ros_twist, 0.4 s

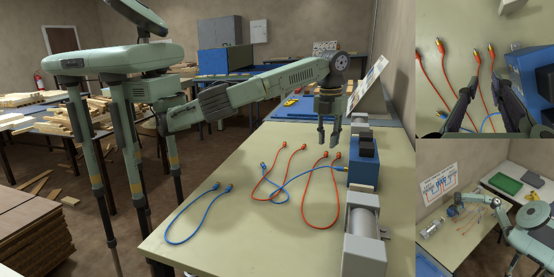R 798 51 930, 0 3 -100, 95 -32 -1, 28. Base. Camera 838 -840 1255, -45 83 -33, 89 45 -9

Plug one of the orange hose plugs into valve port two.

twist: {linear: {x: -0.014, y: 0.079, z: -0.066}, angular: {x: 0.00, y: -0.01, z: 0.72}}
gripper: {position: 0.028}
cmd_vel: {linear: {x: 0.000, y: 0.000}, angular: {z: 0.000}}
